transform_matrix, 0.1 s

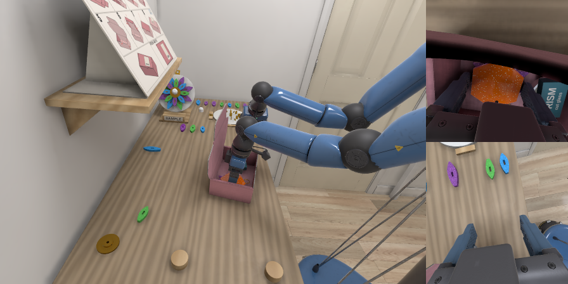R 604 -262 117, 14 -41 -90, -95 -32 0, 78. L 597 -15 24, 8 1 -100, 12 -99 0, 92. Base. Camera 472 617 576, 27 -80 -53, -93 -36 7
right matrix: 0.291 -0.947 0.139 0.604 -0.851 -0.322 -0.414 -0.262 0.437 0.003 -0.900 0.117; gripper: 0.078
left matrix: 0.989 0.122 0.085 0.597 0.121 -0.993 0.012 -0.015 0.086 -0.002 -0.996 0.024; gripper: 0.092
base: 0.000 0.000 0.000

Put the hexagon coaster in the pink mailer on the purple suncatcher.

right matrix: 0.291 -0.947 0.139 0.604 -0.851 -0.322 -0.415 -0.262 0.437 0.003 -0.899 0.117
left matrix: 0.989 0.121 0.085 0.596 0.120 -0.993 0.012 -0.014 0.086 -0.002 -0.996 0.025; gripper: 0.093
